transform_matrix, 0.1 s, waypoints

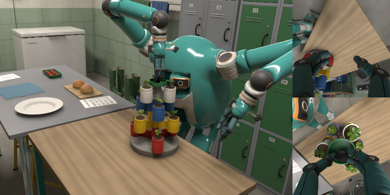R 338 29 339, 0 0 -100, 68 73 0, 22, tips 0 -20 146, 12 20 147, -12 19 146. L 379 365 201, 18 -40 -90, 91 42 0, 61, tips 0 40 146, 12 -39 147, -12 -39 147. Base. Camera 1285 720 675, -73 -58 -35, -63 78 3
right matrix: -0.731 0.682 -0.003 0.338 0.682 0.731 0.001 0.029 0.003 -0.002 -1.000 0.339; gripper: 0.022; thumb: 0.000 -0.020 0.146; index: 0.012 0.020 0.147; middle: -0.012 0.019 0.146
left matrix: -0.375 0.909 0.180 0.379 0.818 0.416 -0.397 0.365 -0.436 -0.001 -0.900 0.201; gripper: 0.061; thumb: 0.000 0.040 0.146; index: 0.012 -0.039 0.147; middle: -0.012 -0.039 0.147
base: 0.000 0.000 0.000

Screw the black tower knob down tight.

right matrix: -0.529 0.849 -0.003 0.339 0.849 0.529 0.002 0.030 0.003 -0.001 -1.000 0.339; gripper: 0.008; thumb: 0.000 -0.007 0.141; index: 0.012 0.009 0.144; middle: -0.012 0.011 0.143
left matrix: -0.364 0.913 0.183 0.379 0.822 0.407 -0.398 0.365 -0.438 0.005 -0.899 0.201; gripper: 0.062; thumb: 0.000 0.041 0.146; index: 0.012 -0.038 0.147; middle: -0.012 -0.040 0.147
base: 0.000 0.000 0.001
